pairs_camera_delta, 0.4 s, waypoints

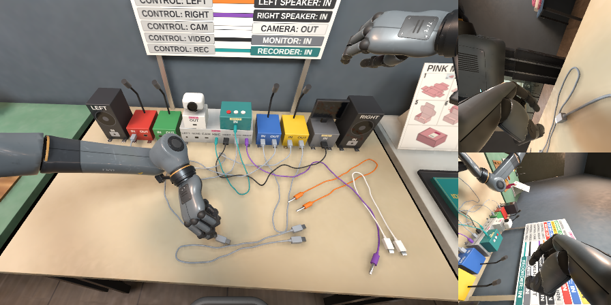R 268 -196 432, 2 -12 99, -93 -37 -3, 11, tips 16 27 123, 25 65 125, 6 44 74, -13 41 67. L -35 184 527, 66 60 45, 1 -60 80, 13, tips 16 -26 124, 25 -67 124, 6 -44 75, -13 -40 66. Base. Head 0 50. Camera 600, 0 -64 -77

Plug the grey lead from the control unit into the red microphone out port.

R: position x=+0 y=+1 z=+0 rotation rx=+0.0 ry=+0.0 rz=+0.1 grip=-1 thumb thumb_x=+0 thumb_y=+0 thumb_z=+0 index index_x=+0 index_y=+0 index_z=+0 middle middle_x=+0 middle_y=+0 middle_z=+0 ring ring_x=+0 ring_y=+0 ring_z=-1 | L: position x=+6 y=+23 z=+15 rotation rx=+0.5 ry=+0.8 rz=+1.0 grip=+1 thumb thumb_x=+0 thumb_y=+0 thumb_z=+0 index index_x=+0 index_y=+0 index_z=+0 middle middle_x=+0 middle_y=+0 middle_z=+0 ring ring_x=+0 ring_y=+0 ring_z=-1 | base forward=+0 left=+0 turn_left=+0.0
